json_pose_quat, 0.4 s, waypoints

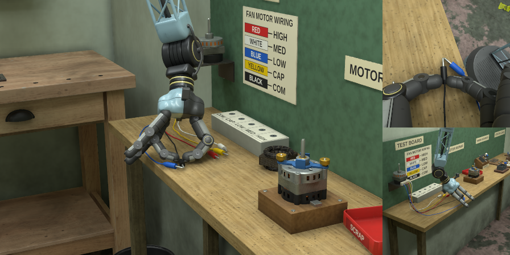R 604 -222 8, -40 -42 -81, -82 57 10, 6, tips 0 -19 157, 30 116 164, 0 10 159, -30 116 164. Camera -238 -1357 522, 59 76 -29, 78 -62 -3
{"arm": {"position": [0.604, -0.222, 0.008], "rotation": [0.289, 0.455, -0.837, 0.097], "gripper": 0.006, "thumb": [0.000, -0.019, 0.157], "index": [0.030, 0.116, 0.164], "middle": [0.000, 0.010, 0.159], "ring": [-0.030, 0.116, 0.164]}}

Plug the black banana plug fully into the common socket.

{"arm": {"position": [0.604, -0.221, 0.025], "rotation": [0.289, 0.454, -0.837, 0.097], "gripper": 0.000, "thumb": [0.000, -0.015, 0.156], "index": [0.030, 0.115, 0.165], "middle": [0.000, 0.005, 0.157], "ring": [-0.030, 0.115, 0.165]}}
